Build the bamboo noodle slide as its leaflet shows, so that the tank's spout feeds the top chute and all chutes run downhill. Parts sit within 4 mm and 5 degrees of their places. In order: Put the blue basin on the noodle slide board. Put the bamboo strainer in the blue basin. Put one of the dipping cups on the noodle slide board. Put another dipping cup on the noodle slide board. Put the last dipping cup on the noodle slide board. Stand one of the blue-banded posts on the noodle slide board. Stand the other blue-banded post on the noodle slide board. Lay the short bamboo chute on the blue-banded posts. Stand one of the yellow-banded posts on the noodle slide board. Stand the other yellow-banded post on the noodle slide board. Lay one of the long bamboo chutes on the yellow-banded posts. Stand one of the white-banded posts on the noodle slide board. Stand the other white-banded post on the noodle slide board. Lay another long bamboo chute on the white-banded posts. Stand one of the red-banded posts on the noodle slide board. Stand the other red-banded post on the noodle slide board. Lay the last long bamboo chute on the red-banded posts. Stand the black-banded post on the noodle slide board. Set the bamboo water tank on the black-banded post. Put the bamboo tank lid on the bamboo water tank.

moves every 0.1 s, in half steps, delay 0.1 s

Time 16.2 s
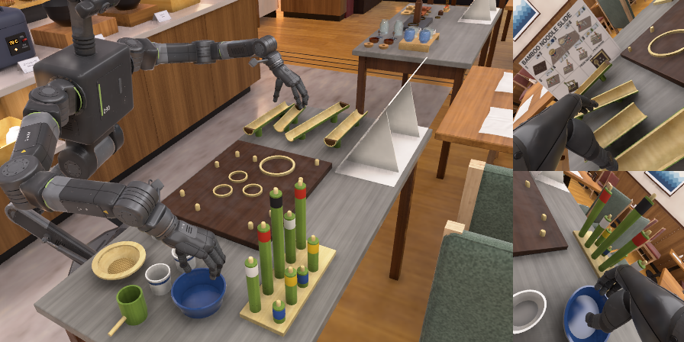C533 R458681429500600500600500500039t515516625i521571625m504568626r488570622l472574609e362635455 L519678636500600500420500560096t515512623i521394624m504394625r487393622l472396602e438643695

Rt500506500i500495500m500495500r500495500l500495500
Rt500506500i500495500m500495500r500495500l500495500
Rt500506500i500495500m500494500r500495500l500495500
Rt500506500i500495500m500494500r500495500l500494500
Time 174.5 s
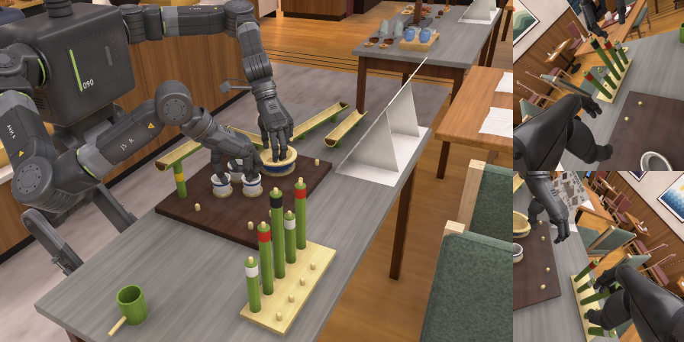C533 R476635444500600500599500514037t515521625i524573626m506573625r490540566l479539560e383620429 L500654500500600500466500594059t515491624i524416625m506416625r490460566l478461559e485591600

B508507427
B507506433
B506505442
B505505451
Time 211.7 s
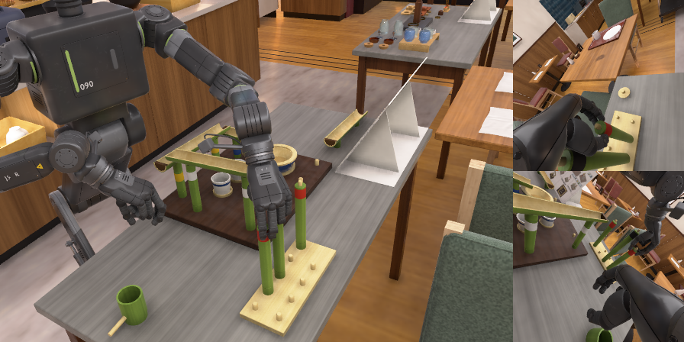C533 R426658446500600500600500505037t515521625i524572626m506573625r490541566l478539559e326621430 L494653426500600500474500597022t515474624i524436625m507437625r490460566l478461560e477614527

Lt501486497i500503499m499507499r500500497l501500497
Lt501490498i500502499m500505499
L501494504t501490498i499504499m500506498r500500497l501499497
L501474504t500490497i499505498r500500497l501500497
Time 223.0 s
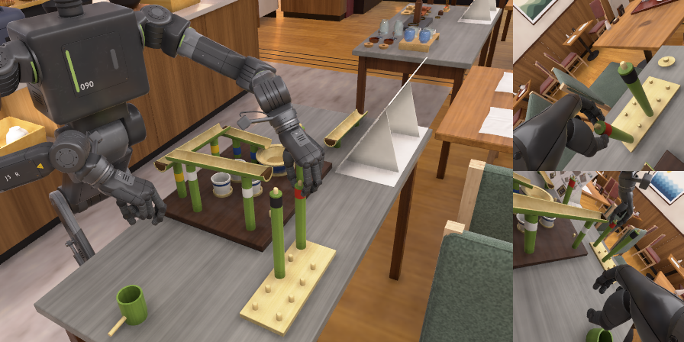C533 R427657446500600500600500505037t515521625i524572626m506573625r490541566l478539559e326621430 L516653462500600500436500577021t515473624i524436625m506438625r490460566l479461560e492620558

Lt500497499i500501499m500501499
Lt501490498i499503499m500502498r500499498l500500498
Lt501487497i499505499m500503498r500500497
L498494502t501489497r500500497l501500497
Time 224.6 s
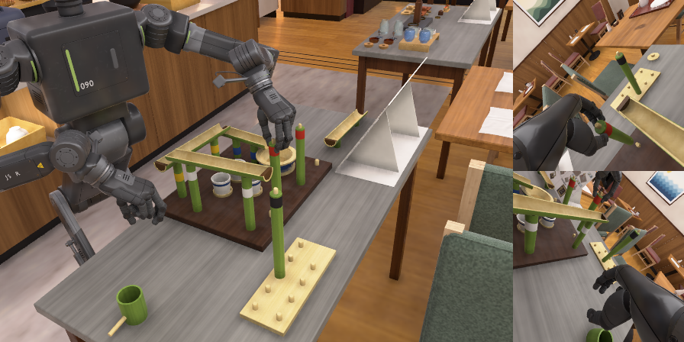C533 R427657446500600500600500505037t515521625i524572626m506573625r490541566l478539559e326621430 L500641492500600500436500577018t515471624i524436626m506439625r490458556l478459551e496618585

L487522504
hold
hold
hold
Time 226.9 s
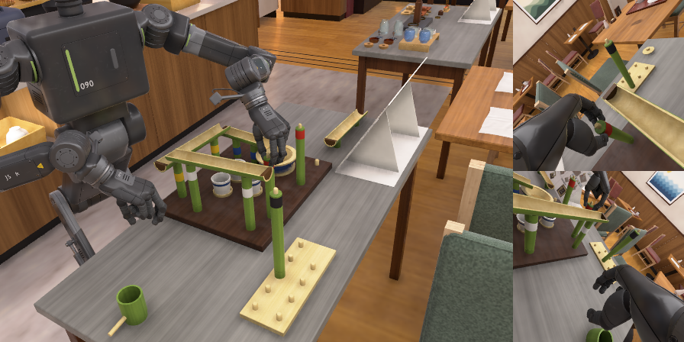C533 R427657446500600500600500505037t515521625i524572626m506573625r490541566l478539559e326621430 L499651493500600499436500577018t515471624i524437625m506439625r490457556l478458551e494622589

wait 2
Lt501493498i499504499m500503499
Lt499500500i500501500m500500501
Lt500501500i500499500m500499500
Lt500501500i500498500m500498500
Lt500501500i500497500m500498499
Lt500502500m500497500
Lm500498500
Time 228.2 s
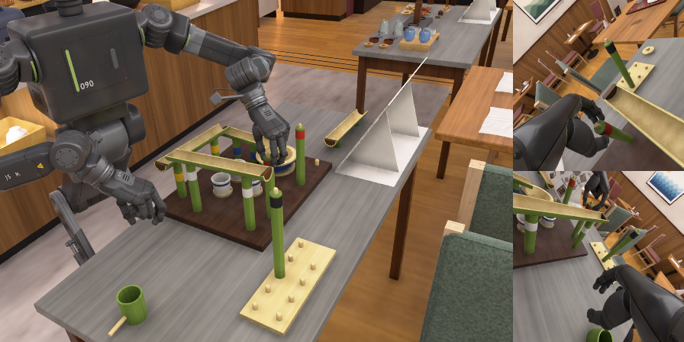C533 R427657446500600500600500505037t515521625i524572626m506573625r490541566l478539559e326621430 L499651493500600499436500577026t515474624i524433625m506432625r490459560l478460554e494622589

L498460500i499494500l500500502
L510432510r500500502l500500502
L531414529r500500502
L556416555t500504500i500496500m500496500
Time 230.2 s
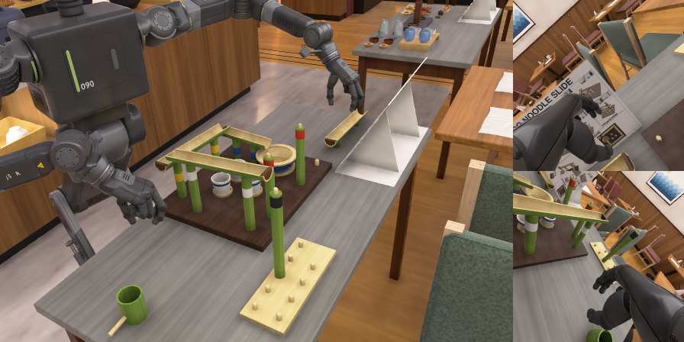C533 R427657446500600500600500505037t515521625i524572626m506573625r490541566l478539559e326621430 L559652570497600495422501563061t515491624i523415625m506415625r490460566l479461560e483583634

L540566605500490500500
L537574607498490500500
L533578608498490500500
L523578599500492500500
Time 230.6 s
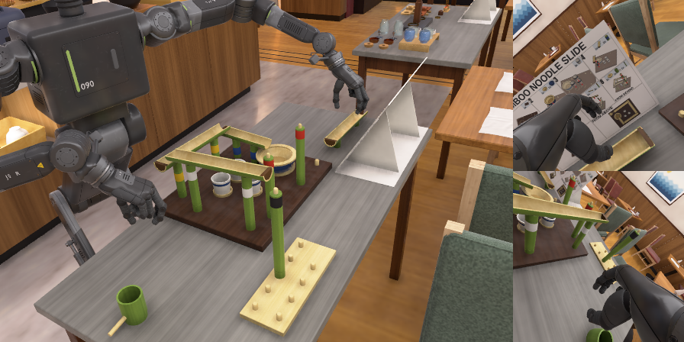C533 R427657446500600500600500505037t515521625i524572626m506573625r490541566l478539559e326621430 L568667593497600494418501557061t515491624i523415625m506415625r490460566l479461560e483587633

L515574589500492500500
L508566568500494500500
L502556546500494500500
L498538525
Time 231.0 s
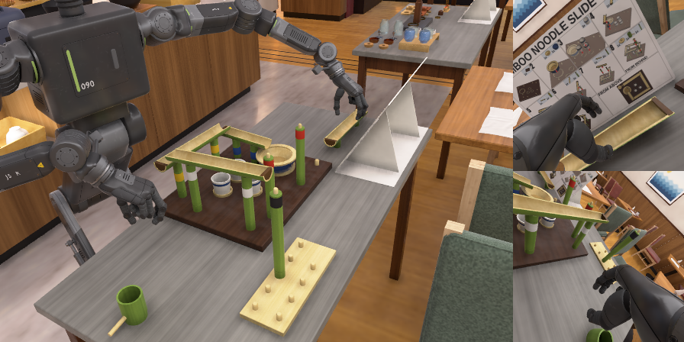C533 R427657446500600500600500505037t515521625i524572626m506573625r490541566l478539559e326621430 L570681607497600493415501553061t515491624i523415625m506415625r490460566l479461560e485596630

L498518511
hold
hold
hold
hold
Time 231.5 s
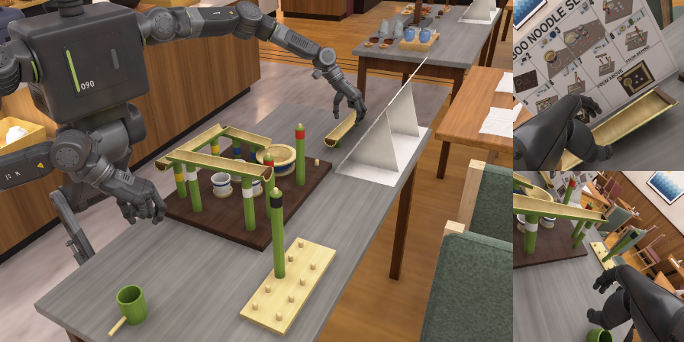C533 R427657446500600500600500505037t515521625i524572626m506573625r490541566l478539559e326621430 L570683609497600494415501552061t515491624i523415625m506415625r490460566l479461560e485598630

hold
hold
L499496496
L499496494
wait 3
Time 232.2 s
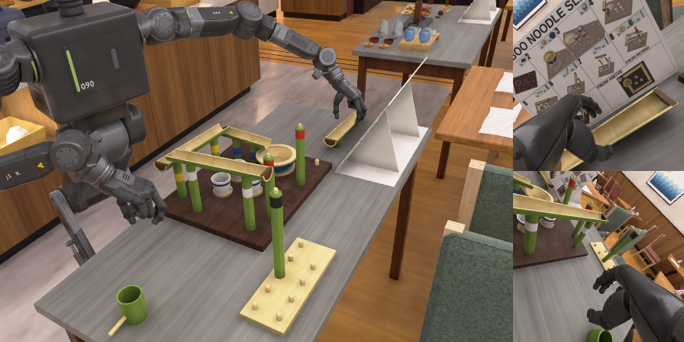C533 R427657446500600500600500505037t515521625i524572626m506573625r490541566l478539559e326621430 L570683608497600493415501552061t515491624i523415625m506415625r490460566l479461560e485598630

L498506500
L498514500
L498526498500500502500
L498528498t500496500i500503500m500503500
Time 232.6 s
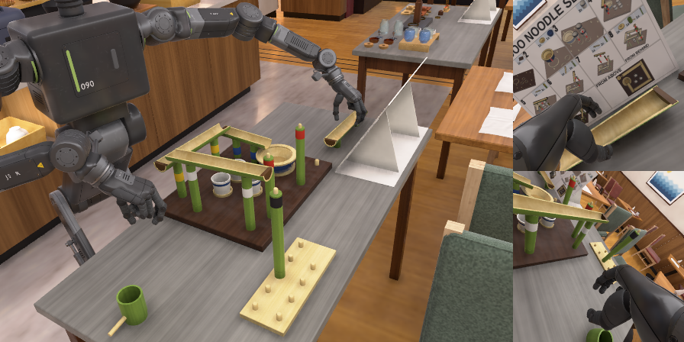C533 R427657446500600500600500505037t515521625i524572626m506573625r490541566l478539559e326621430 L570686609496600494415500552061t515491624i523415625m506415625r490460566l479461560e485600629

L498526498t500494500i500505500m500505500
L498518500t500494500m500505500
Lt500495500i500505500m500505500
Lt500496500i500505500m500505500
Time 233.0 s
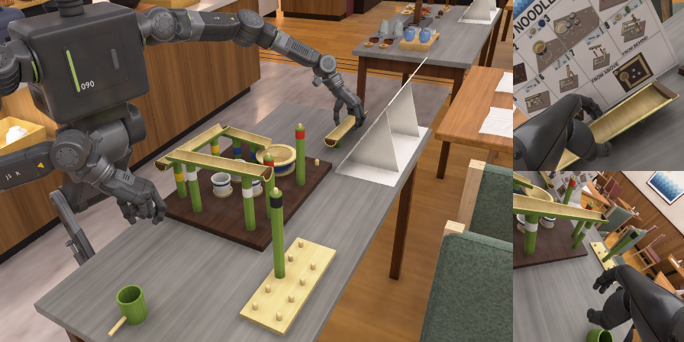C533 R427657446500600500600500505037t515521625i524572626m506573625r490541566l478539559e326621430 L570690609496600494415500552050t515486624i523420625m506421625r490460566l479461560e485604627

Lt500496500i500505500m500505500
L500498498t500496500i500505500m500505500
Lt500501500i500502500m500501500
Lt500496499m500501499r500500499
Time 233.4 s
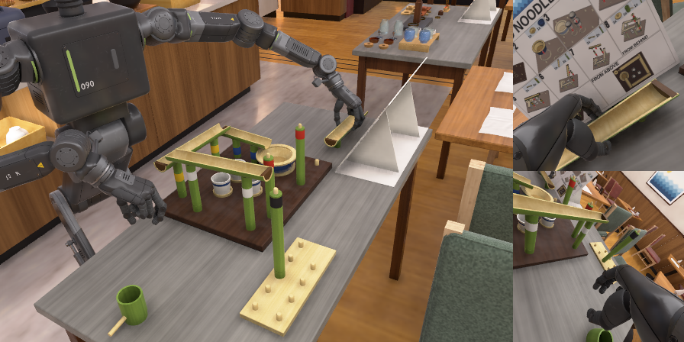C533 R427657446500600500600500505037t515521625i524572626m506573625r490541566l478539559e326621430 L570690609496600494415500552045t515485625i524425626m506425626r490460566l479461560e485605627

Lt500490499i500503500m500503499r500500497l500499498
Lt501487498i500504499m500505499l501500497
Li500505499r500500497l501500497
L498492498t501488499i499507499m500507499r500500497l501500497
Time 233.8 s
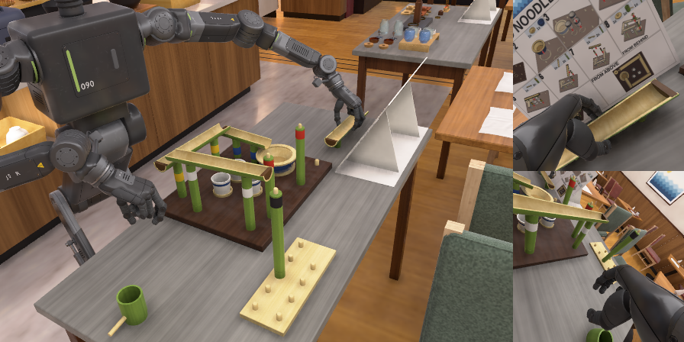C533 R427657446500600500600500505037t515521625i524572626m506573625r490541566l478539559e326621430 L570690609496600494415500552043t515482624i524425625m507425625r490460563l479461557e485605627

L498472498502506500500
L495448497502514500500t500488498r500500497l500500498
L492424487500530500500l500500498
L486414476498544500500r499500497l500500498
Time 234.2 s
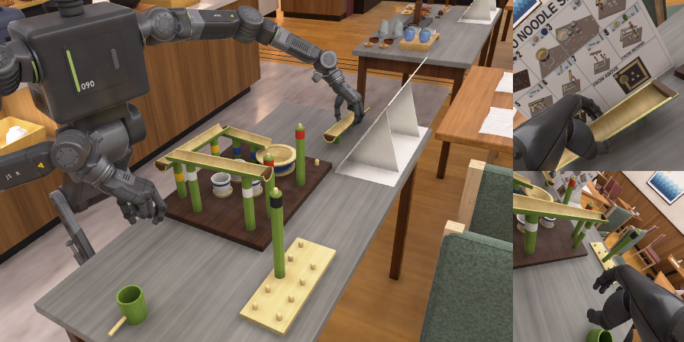C533 R427657446500600500600500505037t515521625i524572626m506573625r490541566l478539559e326621430 L569683608495600495420499560042t515483624i523426626m507425626r491460560l479461554e485599629

L480408465498554500500
L474410458500558500500t501488498r500499498l500499498
L471412452500560500500
L466414447500562500500
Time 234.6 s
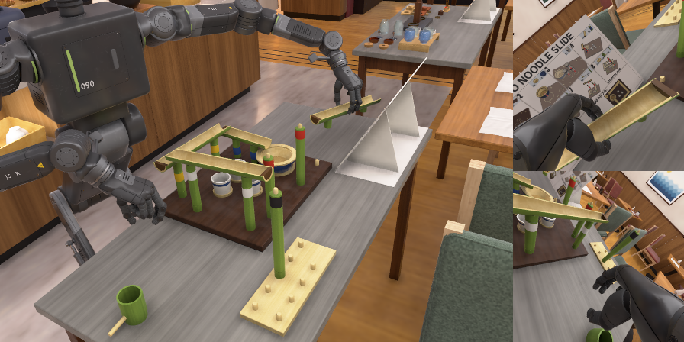C533 R427657446500600500600500505037t515521625i524572626m506573625r490541566l478539559e326621430 L566668602494600496442500582042t515483624i523426626m507425626r490459558l479460552e485595630

L464416443500562500500m499506498r499499499l500499499
L463420441500562500500
L463424439500560502500
L460424436498562502500i500506499r500499499l500499500
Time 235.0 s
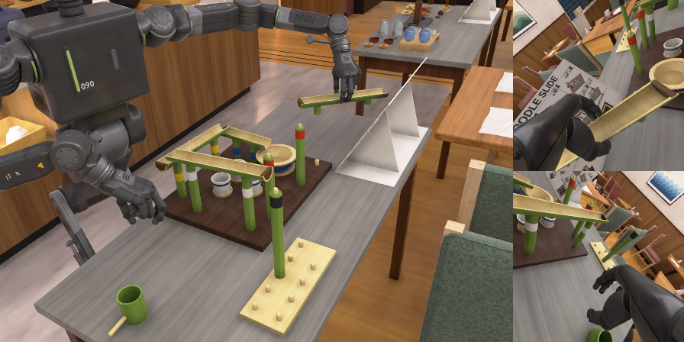C533 R427657446500600500600500505037t515521625i524572626m506573625r490541566l478539559e326621430 L559651590494600499485500599042t515483624i523426626m506426625r490458557l478459551e487593628

L458428434498560502500e522508466
L458430432500560500500
L455430431500560500500
L455434429500562500500
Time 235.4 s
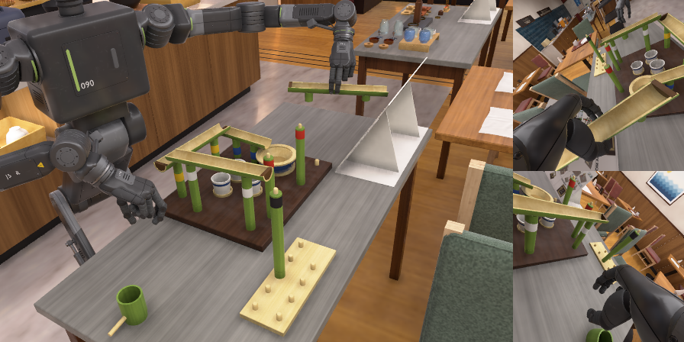C533 R427657446500600500600500505037t515521625i524572626m506573625r490541566l478539559e326621430 L551638578494600502524500597042t515483624i524426626m506426625r490458556l478458551e491595621

L455438427500560502500
L454440425500562502500
L452444425500560502500
L451446425500560500500e526486441
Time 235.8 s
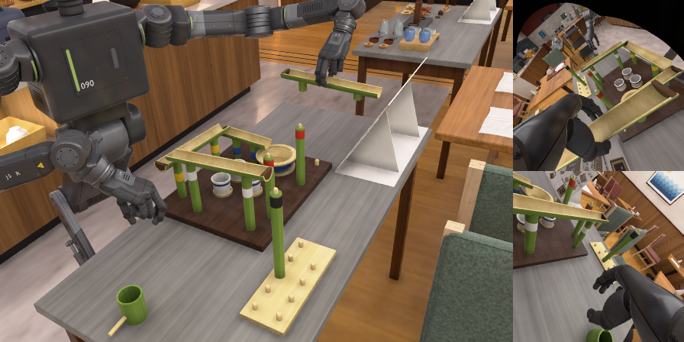C533 R427657446500600500600500505037t515521625i524572626m506573625r490541566l478539559e326621430 L544628566494600504557500582042t515483624i524426626m506426625r490458556l478458551e495596613

L450450423500558500500e524460449
L451454425500556500500e519436458
L451460425500556500500e516432455
L448462422500558500500e515430447
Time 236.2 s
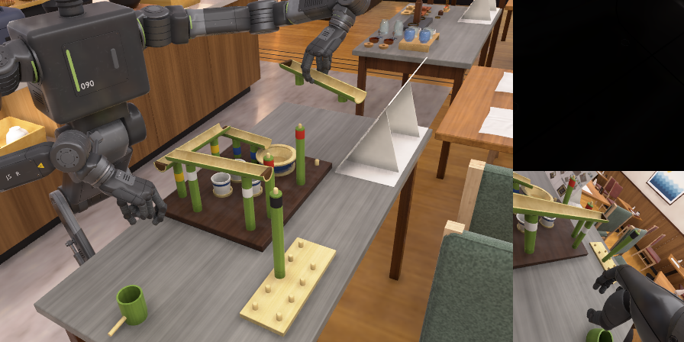C533 R427657446500600500600500505037t515521625i524572626m506573625r490541566l478539559e326621430 L534619550497600506586500551042t515483624i524426626m506426625r490458556l478458551e500587601

Re500502500 L447468418500560500500e511432435
L445474416500560502500e507432426
L443484415500560502500e504444420
L443494415500560500500e500456419
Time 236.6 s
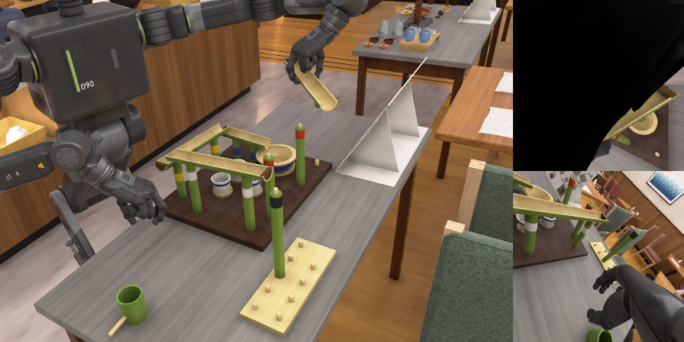C533 R427657446500600500600500505037t515521625i524572626m506573625r490541566l478539559e326621430 L524614534499600507599500514042t515483624i524426626m506426625r490458556l478458551e502574588

L443510417500560500500e499472413
L446526422500560500500e496482416
L454550433500560500500
L463564448498558500500
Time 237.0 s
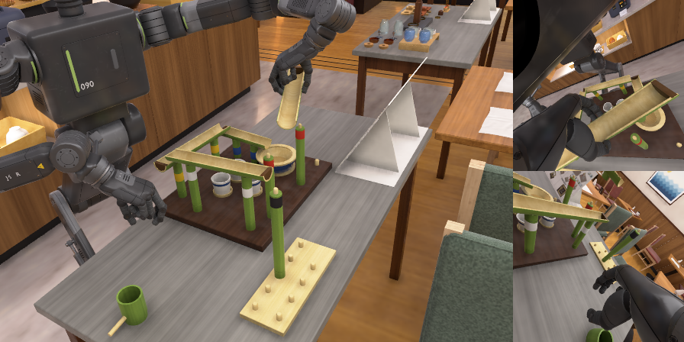C533 R427657446500600500600500505037t515521625i524572626m506573625r490541566l478539559e326621430 L515619519502600507597500474042t515483624i524426626m506426625r490458556l478458551e501571572

L476570468498550500500e497520448
Re499494496 L487562482498540500500e495508462
L495540495500524500500e495500481
R498496502500500500500
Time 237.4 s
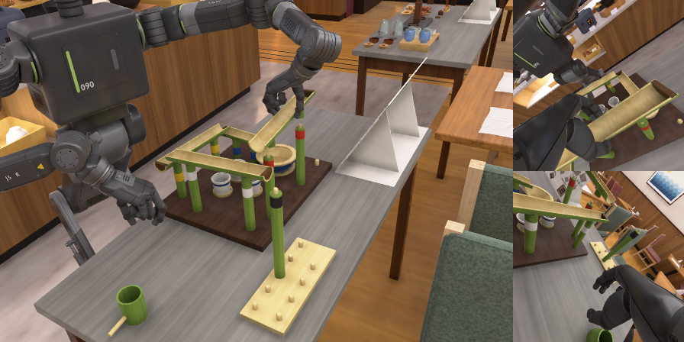C533 R427657446500600500600500505037t515521625i524572626m506573625r490541566l478539559e326620430 L512631514503600506586500449042t515483624i524426626m506426625r490458556l478458551e501573564

hold
hold
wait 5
L497498505
hold
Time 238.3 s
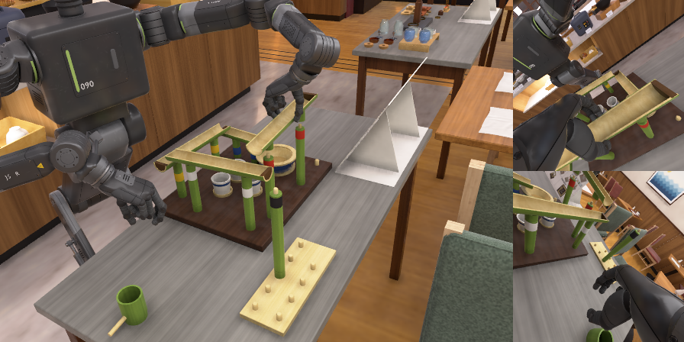C533 R427658446500600500600500505037t515521625i524572626m506573625r490541566l478539559e326620430 L511631514503600506585500448042t515483624i524426626m506426625r490458556l478458551e501573564

L499498504
hold
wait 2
L498498500502500500500
L498498498504502501500
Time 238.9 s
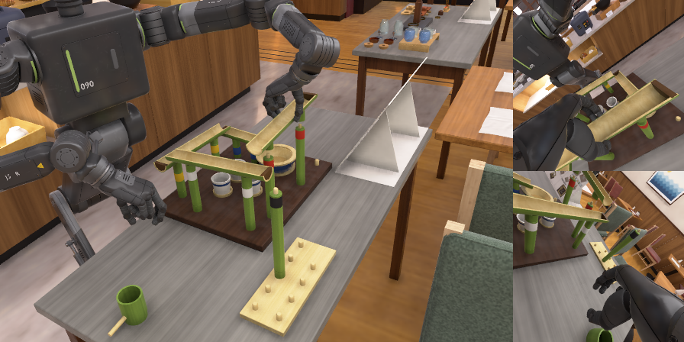C533 R427658446500600500600500505037t515521625i524572626m506573625r490541566l478539559e326620430 L511632514503600506585501448042t515483624i524426626m506426625r490458556l478458551e501573564

L498498498507502503500
L498500498
L498502500
L498506502
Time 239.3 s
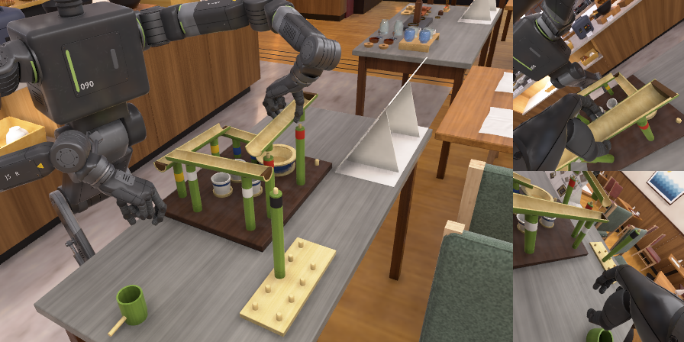C533 R427658446500600500600500505037t515521625i524572626m506573625r490541566l478539559e326620430 L511632514502600509585503447042t515483624i524426626m506426625r490458556l478458551e500574562

L498508502
L498510502
L498510500
L498510500
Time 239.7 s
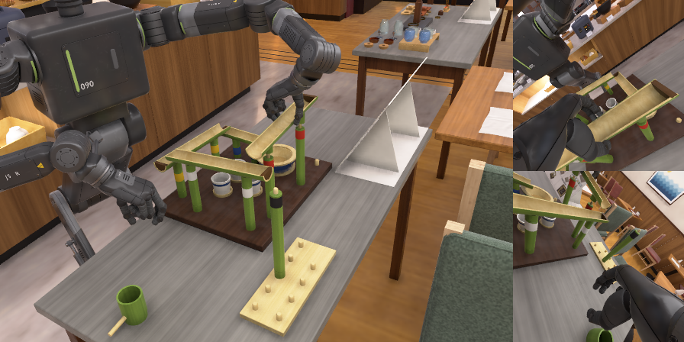C533 R427658446500600500600500505037t515521625i524572626m506573625r490541566l478539559e326620430 L511634514502600509585503447042t515483624i524426626m506426625r490458556l478458551e500575562

L498510500
L498510502
L498512502
L498510502
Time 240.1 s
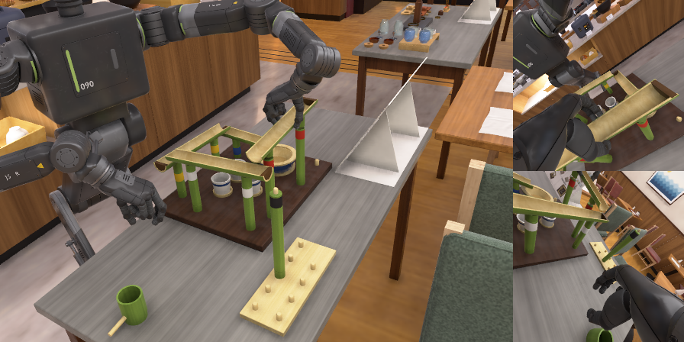C533 R427658446500600500600500505037t515521625i524572626m506573625r490541566l478539559e326620430 L511636514502600509585503447042t515483624i524426626m506426625r490458556l478458551e500576562

L498508500
hold
hold
hold
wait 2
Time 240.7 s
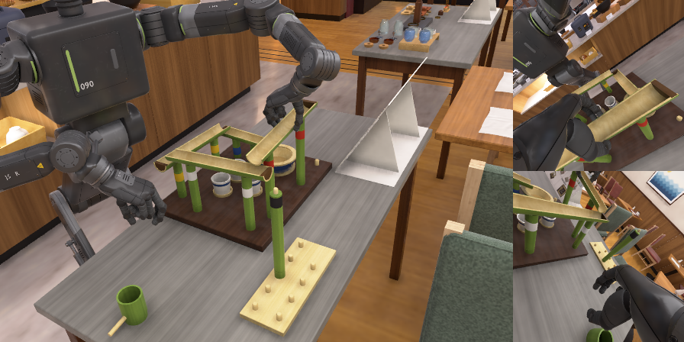C533 R427658446500600500600500505037t515521625i524572626m506573625r490541566l478539559e326620430 L511638514502600509585503447045t515485624i524425626m506425625r490458556l478458551e501577561

L498500502t501493499i499504499m500503499
Lt500499500i500501500m500501500
Lt500501500i500499500m500499500
Lt500501500i500498500m500498500
Lt500502500i500497500m500497500
Lt500502500
Li500497500m500498500r500500501l500500501
Lt500499500i500498500r500500503l500502504
Lt500499500i500499500m500499500r500501503l500501503
Lr500502506l501502505
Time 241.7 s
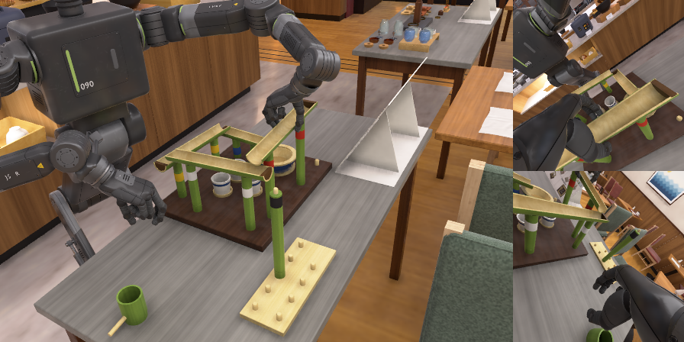C533 R427658446500600500600500505037t515521625i524572626m506573625r490541566l478539559e326620430 L511638514502600509585503447050t515486624i524421625m506422625r490458558l478459553e501577561

L498486500t500505500i500495500m500495500l500500503
L498462500500498500500m500494500r500500504l500500503e496478501
L498440500500490500500r500500502l500500502
L493432497500476500500r500500502
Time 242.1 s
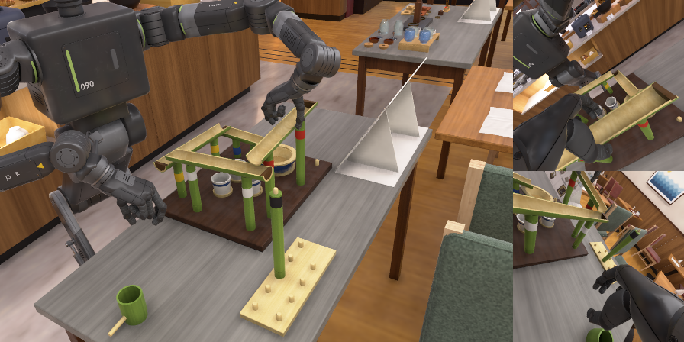C533 R427658446500600500600500505037t515521625i524572626m506573625r490541566l478539559e326620430 L511633514502600509586503449059t515490624i524416625m506416625r490459564l478460558e500574562

L486436488498462500500t500494500i500505500m500506500r500500502l501501502
L475440472498450500500i500511500m500512500
L468448455498444500500m500510500r500500501e495478507
L463462441498442500500t500496500i500505500
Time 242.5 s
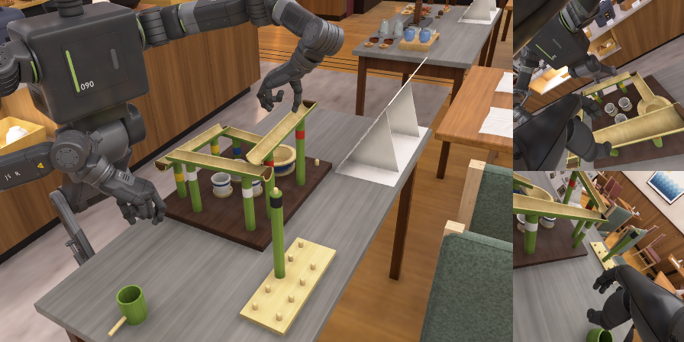C533 R427657446500600500600500505037t515521625i524572626m506573625r490541566l478539559e326620430 L507622509499600508597503476044t515485624i524425626m506426625r490459566l479461560e500570564

L464476431498440498500t500496500i500502500
L467488425498440498500t500496500
L471494424496440499500t500499500i500501500m500501500
L476500423496442499500t500496499i500503499m500503499r500500499l500500499
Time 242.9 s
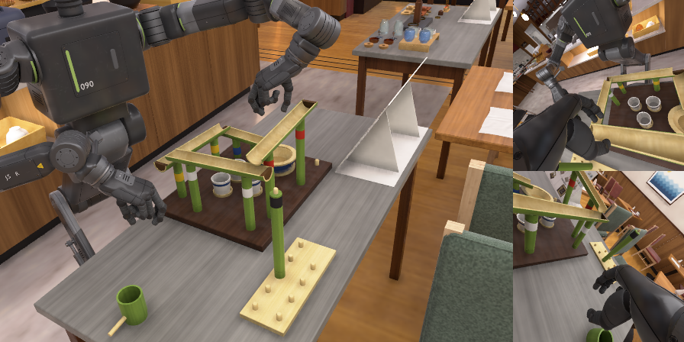C533 R427658446500600500600500505037t515521625i524572626m506573625r490541566l478539559e326620430 L501618495497600506599502516039t515481624i524427626m506427625r490460566l479461560e499569562

L480504422496442499500t500498500i500500499m501500500r500501500l501500500
L484506420498442498500i500499500m500499500r500501500
L488506419496440499500r500500501
L492508418497440496500
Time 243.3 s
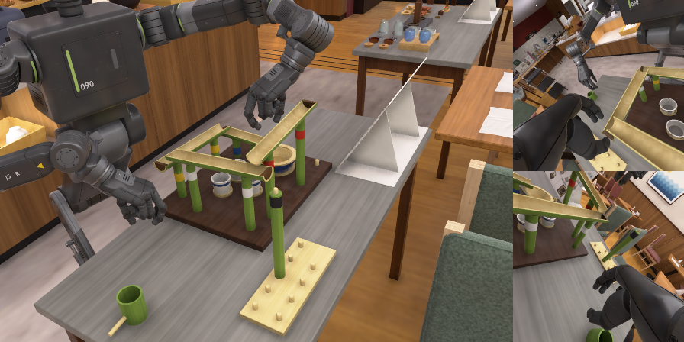C533 R427658446500600500600500505037t515521625i524572626m506573625r490541566l478539559e326620430 L498619480496600504586502552037t515479624i524427625m506427625r490460566l479461560e499570560

L496508419497440496500
L498510419497442496500
L500510419497442494500e487486472
L504514418497440494500e484482466
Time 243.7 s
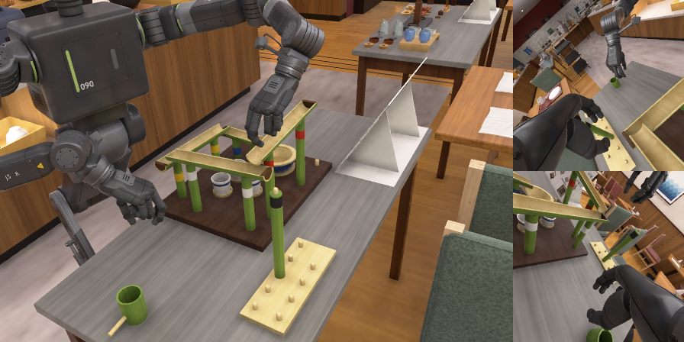C533 R427658446500600500600500505037t515521625i524572626m506573625r490541566l478539559e326620430 L498621464496600502560501580037t515479624i524427625m506427625r490460567l479461560e497569555

L506516420497440494500e480478457
L509518421497440496500
L511522423499442496500
L513528425499442494500
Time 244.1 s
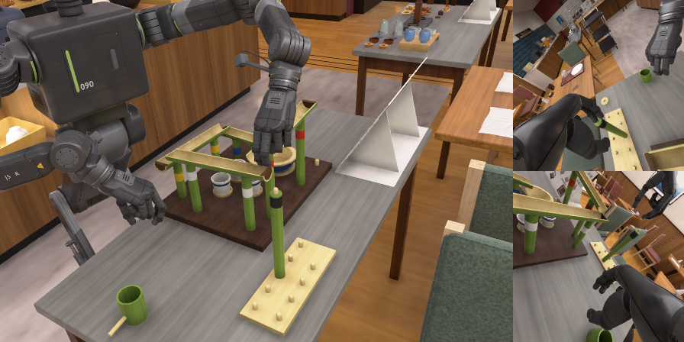C533 R426658446500600500600500505037t515521625i524572626m506573625r490541566l478539559e326620430 L499625448497600500524500597037t515479624i524427625m506427625r490460567l479461560e493565546

L513536435499446494500
L510540454499454496500e476506455
L508536474499468496500e485508470
hold
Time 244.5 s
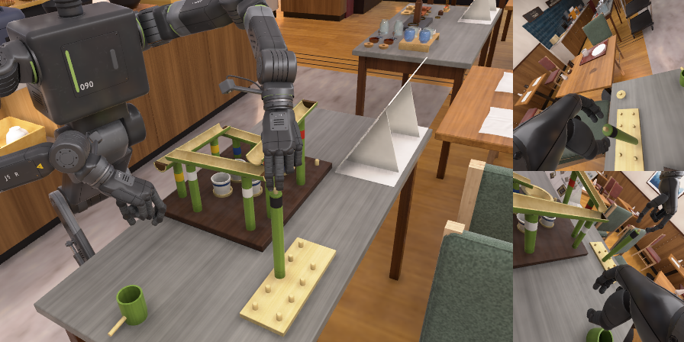C533 R426658446500600500600500505037t515521625i524572626m506573625r490541566l478539559e326620430 L501632438499600500494500600037t515479624i524427625m506427625r490460567l479461560e488565537

L502506500
hold
L499500504500500500500
hold
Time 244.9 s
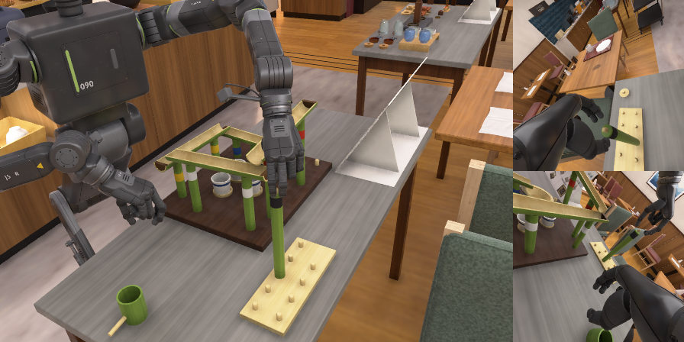C533 R426658446500600500600500505037t515521625i524572626m506573625r490541566l478539559e326620430 L502633438500600500492500600037t515479624i524427625m506427625r490460567l479461560e488565536

L500498502
L500496502
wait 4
L501498504
hold
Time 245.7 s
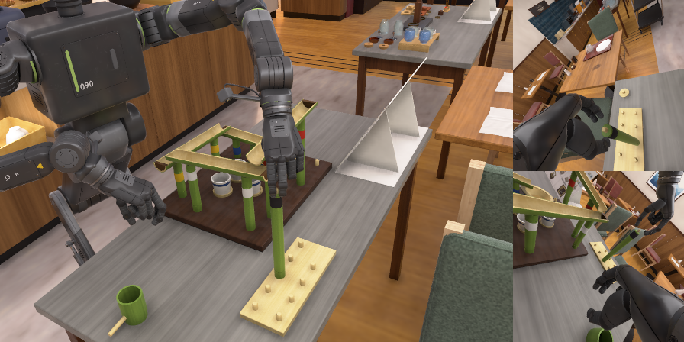C533 R426658446500600500600500505037t515521625i524572626m506573625r490541566l478539559e326620430 L502633438500600500492500600037t515479624i524427625m506427625r490460567l479461560e488565536

hold
hold
L498506502
L498516502
L499526504
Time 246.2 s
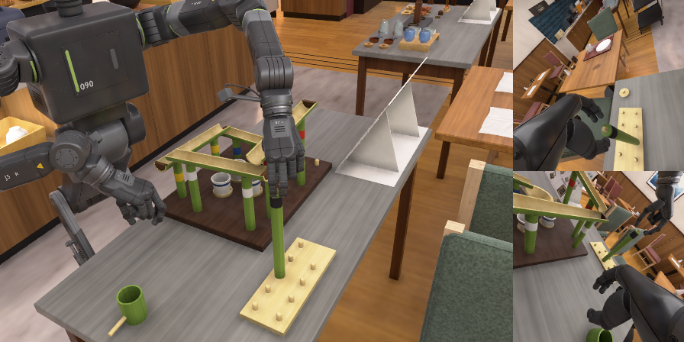C533 R426658446500600500600500505037t515521625i524572626m506573625r490541566l478539559e326620430 L502634438500600500492500600037t515479624i524427625m506427625r490460567l479461560e488566536

L501530504t500497500i500502500m500502500
L501528504t500495500i500505500m500505500
L500520502t500495500
L498508502t500496500i500505500m500505500
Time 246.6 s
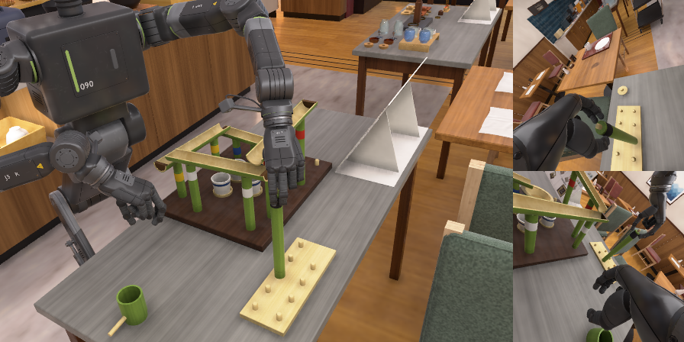C533 R426658446500600500600500505037t515521625i524572626m506573625r490541566l478539559e326620430 L502640438500600500492500600028t515475624i524431625m506431625r490460567l479461560e489569536

Lt500496500i500505500m500505500
Lt500496500i500505500m500505500
Lt500496500i500505500m500505500
L500498502t500501500i500500499m500505500
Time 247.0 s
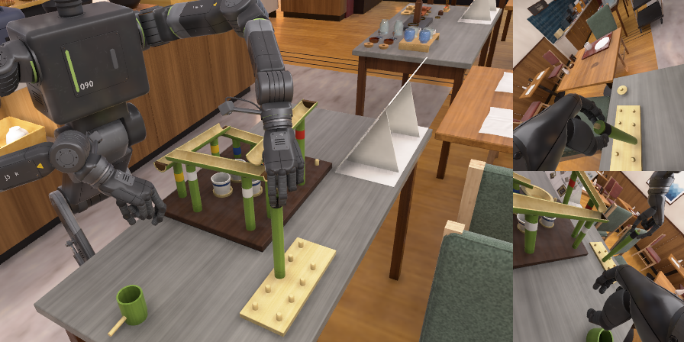C533 R426658446500600500600500505037t515521625i524572626m506573625r490541566l478539559e326620430 L502640438500600500492500600021t515472625i524436626m506436625r490460567l479461560e489569536

Lt500496499i500502499m500501499r500500499
Lt501489497i499504499m500502498r500500498l500500498
Lt501486496i499506499m500503498r500500497l500500497
Lt501488497r500500497
R500500500t500499500i499502500m500502500 L498494502i499507498m500505498r500500497l501500497
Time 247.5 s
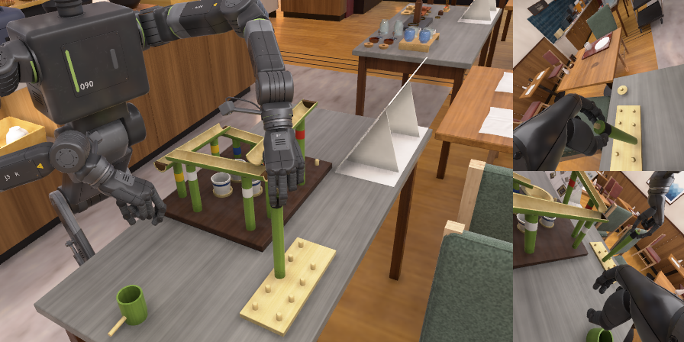C533 R426658446500600500600500505037t515521625i524572626m506573625r490541566l478539559e326620430 L502640438500600500492500600019t516470624i524436625m506437625r490460564l479461557e489569536

R496510487t500493500i499507500m500507500 L498478502r500500497
R493524469t500487500i500512500m500512500 L500458502500498500500r500500497l500500498
R486540446500502500500t500484500i500515499m500515500 L500444500500494500500r500500497l500500498
R481550428500504500500 L495440497500486500500t501488497l500500498
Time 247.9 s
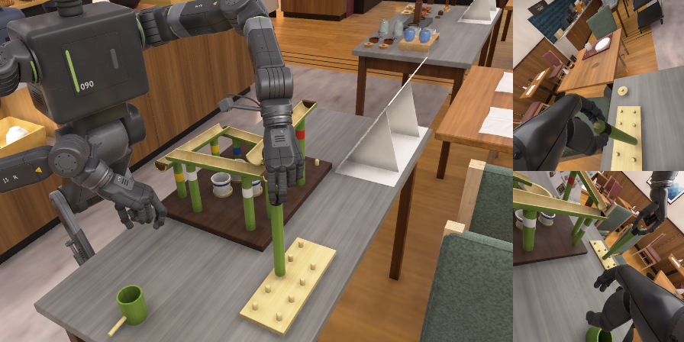C533 R426661442500600500600500505055t515512625i524582626m506582625r490541566l478539559e324620430 L502636438500600500491500600019t515471624i524436625m506437625r490460560l479461555e488566537

R478554410 L485444484500476500500t501487496i499508498m500506498r500499497l500499498e479464485
R479552404500504500500i500502500 L477448472500468498500t501485496i499509498m500507498e471468475
R483548412498504500500 L476460466500468498500l500499499e470482467
R485542425498504500500 L478470469500474500500r499499499l500499499e474492468
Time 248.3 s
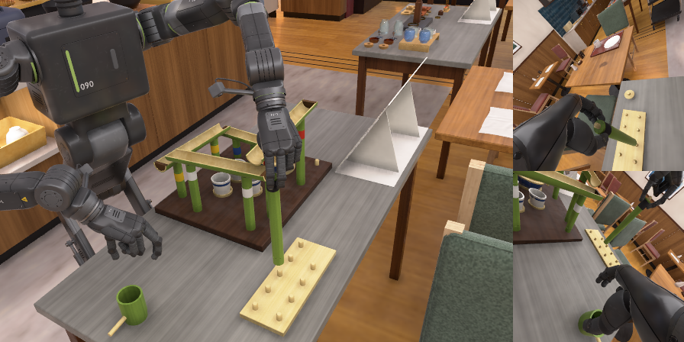C533 R422671425500600501600500502072t515503625i524590625m506590625r490541566l478539559e321620431 L499626434500600500475500597019t515470624i524436626m507437625r491459557l479460552e484560533

R491536449 L489484484500484500500e484500480
R495530470
R498520490 L501498504i498508497r500498499l500499499
hold
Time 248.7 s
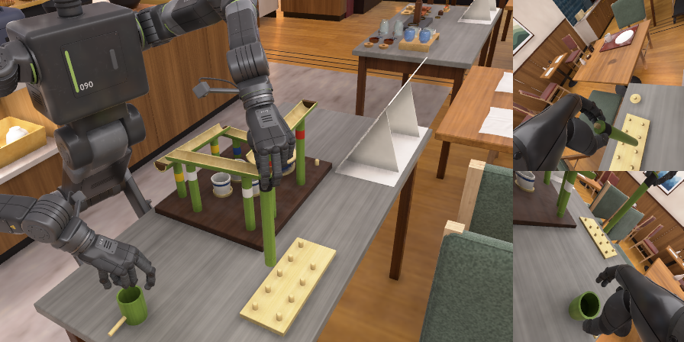C533 R420678416500600500600500501072t515503625i524591625m506590625r490541566l478539559e321622432 L497624431500600500466500594018t515471624i524437626m507437625r490459557l478459552e482560531

hold
hold
hold
hold
